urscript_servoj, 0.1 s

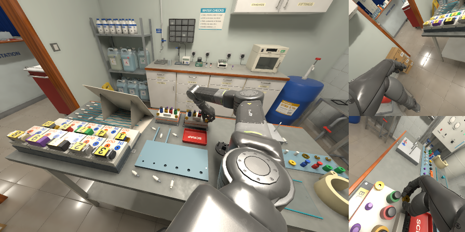R joints 83 78 -97 69 73 -106 145, 296 -672 75, 0 0 -100, -91 -42 0, 12, tips 11 34 123, 24 56 124, 7 66 126, -10 40 58, -21 40 53. L joints 66 108 -21 100 107 -95 3, 260 520 431, 0 0 -100, -100 0 0, 96, tips 15 12 123, 21 -106 124, 4 -106 125, -13 -107 122, -28 -104 102. Torso joints 330. Base. Head -48 38. Camera 57 -68 584, 52 -59 -62, -74 -67 1
servoj([1.4470, 1.3699, -1.6903, 1.2027, 1.2675, -1.8528, 2.5320]) # right
rq_move(224) # right
set_thumb([0.011, 0.034, 0.123]) # right
set_index([0.024, 0.056, 0.124]) # right
set_middle([0.007, 0.066, 0.126]) # right
set_ring([-0.010, 0.040, 0.058]) # right
set_little([-0.021, 0.040, 0.053]) # right
servoj([1.1544, 1.8885, -0.3666, 1.7477, 1.8735, -1.6647, 0.0595]) # left
rq_move(0) # left
set_thumb([0.015, 0.012, 0.123]) # left
set_index([0.021, -0.106, 0.124]) # left
set_middle([0.004, -0.106, 0.125]) # left
set_ring([-0.013, -0.107, 0.122]) # left
set_little([-0.028, -0.104, 0.102]) # left
set_torso([0.330])
set_base([0.000, 0.000, 0.0000])
set_head([-0.8407, 0.6554])

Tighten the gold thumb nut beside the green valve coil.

servoj([1.4452, 1.3757, -1.6897, 1.2117, 1.2759, -1.8556, 2.5371]) # right
rq_move(255) # right
set_thumb([0.009, 0.034, 0.123]) # right
set_index([0.023, 0.055, 0.124]) # right
set_middle([0.008, 0.066, 0.126]) # right
set_ring([-0.010, 0.040, 0.060]) # right
set_little([-0.021, 0.040, 0.054]) # right
servoj([1.1556, 1.8893, -0.3678, 1.7484, 1.8740, -1.6644, 0.0596]) # left
set_base([0.000, 0.000, 0.0002])
